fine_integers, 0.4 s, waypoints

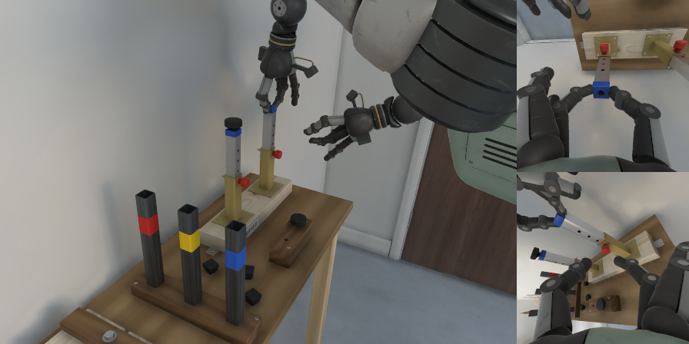R 555 -93 201, 66 65 -38, 25 -66 -71, 33, tips 0 -26 145, 23 101 130, 0 24 146, -23 102 130. L 629 -12 273, 18 1 -98, -28 96 -4, 18, tips 0 16 143, 23 -77 145, 0 -20 146, -23 -78 145. Base. Camera -89 600 587, 69 -56 -47, -62 -79 3
55451,-9321,20123,-20900,960,-9564,3277,0,-2599,14486,2303,10132,13040,0,2448,14645,-2303,10230,12952,62913,-1158,27308,-4241,29337,-264,1828,0,1625,14310,2303,-7715,14527,0,-1974,14592,-2303,-7756,14489,0,0,0

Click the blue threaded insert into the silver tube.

55467,-9332,20052,-20902,962,-9564,3288,0,-2591,14494,2303,10255,12948,0,2517,14635,-2303,10256,12947,62942,-1116,27024,-4242,29333,-248,478,0,1225,14158,2303,-7808,14529,0,-1179,14392,-2303,-7825,14500,-3,4,3
